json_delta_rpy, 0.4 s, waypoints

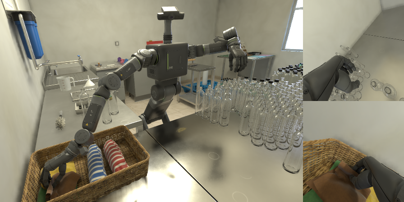R 298 -885 44, 20 -35 -91, -6 -94 35, 0, tips 17 45 121, 22 60 125, 4 59 124, -13 55 122, -28 56 109. L 428 146 393, 0 0 -100, -90 43 0, 31, tips 15 -24 124, 21 -70 125, 4 -70 125, -12 -70 122, -28 -72 109. Base. Camera 944 -806 604, -77 52 -38, 57 82 -4

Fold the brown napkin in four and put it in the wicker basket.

{"right": {"position": {"x": -2.3, "y": -5.1, "z": -0.7}, "rotation": {"roll": -2.4, "pitch": 0.1, "yaw": -0.5}, "thumb": {"thumb_x": 1.8, "thumb_y": 18.8, "thumb_z": -9.3}, "index": {"index_x": -1.5, "index_y": -16.0, "index_z": -6.3}, "middle": {"middle_x": 0.5, "middle_y": -6.5, "middle_z": -3.1}, "ring": {"ring_x": 0.1, "ring_y": -0.8, "ring_z": -0.3}, "little": {"little_x": -0.1, "little_y": -0.1, "little_z": 0.0}}, "left": {"position": {"x": -0.1, "y": 0.0, "z": 0.0}, "rotation": {"roll": -0.1, "pitch": 0.0, "yaw": 0.0}, "thumb": {"thumb_x": 0.1, "thumb_y": 0.2, "thumb_z": 0.0}, "index": {"index_x": 0.0, "index_y": -0.2, "index_z": 0.1}, "middle": {"middle_x": 0.0, "middle_y": -0.1, "middle_z": 0.0}, "ring": {"ring_x": 0.0, "ring_y": -0.1, "ring_z": 0.0}, "little": {"little_x": 0.0, "little_y": -0.2, "little_z": 0.0}}, "base": {"forward": 0.1, "left": 0.0, "turn_left": 0.0}}
